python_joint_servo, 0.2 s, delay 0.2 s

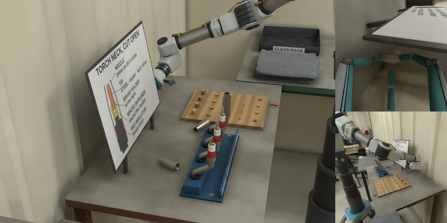R joints 22 52 -27 51 137 -54 -66, 624 -457 57, 69 61 -39, 61 -20 77, 46, tips 0 -30 199, 26 15 199, -26 15 200. Torso joints 502. Base. Camera 831 1052 869, -20 -86 -48, -97 24 -2
arm.servo_j([0.392, 0.909, -0.473, 0.898, 2.397, -0.934, -1.150])
arm.gripper.move(0.046)
arm.move_thumb(0.000, -0.030, 0.199)
arm.move_index(0.026, 0.015, 0.199)
arm.move_middle(-0.026, 0.015, 0.200)
torso.move(0.502)
base.move(0.000, 0.000, 0.000)

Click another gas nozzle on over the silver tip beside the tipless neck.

arm.servo_j([0.404, 0.885, -0.491, 0.930, 2.372, -0.886, -1.124])
arm.gripper.move(0.047)
